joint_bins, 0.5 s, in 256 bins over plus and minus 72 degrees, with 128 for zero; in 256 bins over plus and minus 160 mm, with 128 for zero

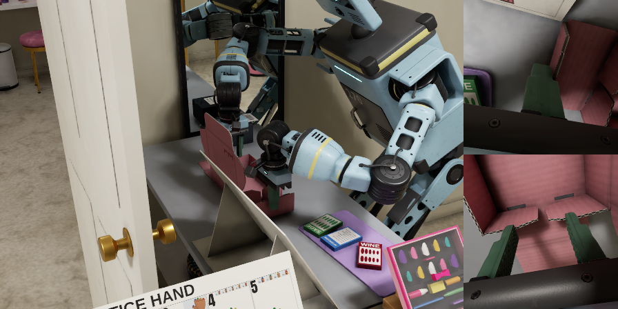R joints 130 16 -110 85 100 -72 -32, 548 -56 73, 2 1 -100, 99 15 2, 55. L joints 88 41 -55 101 67 -105 57, 522 247 53, 0 0 -100, 13 -99 0, 0. Torso joints 352. Base. Camera 1030 1490 875, -27 -85 -44, -95 32 -3

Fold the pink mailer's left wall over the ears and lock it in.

128 128 128 128 128 128 128 132 132 126 130 128 132 123 129 134 128 128 128 128
